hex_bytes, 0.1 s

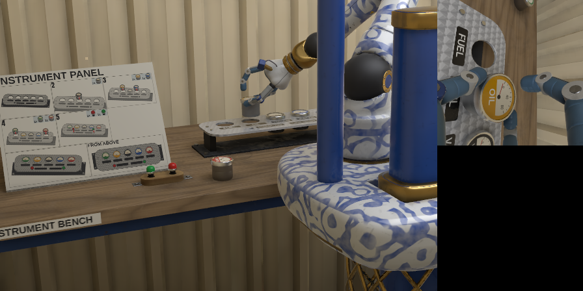R 70 405 1939, -76 57 32, 7 -42 91, 51, tips 0 -38 147, 19 11 142, -34 20 147. Base. Camera 554, -1 28 96, 100 4 0

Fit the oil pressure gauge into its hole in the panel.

7D081F8247F0819800C01800800800800800800800800800800800800
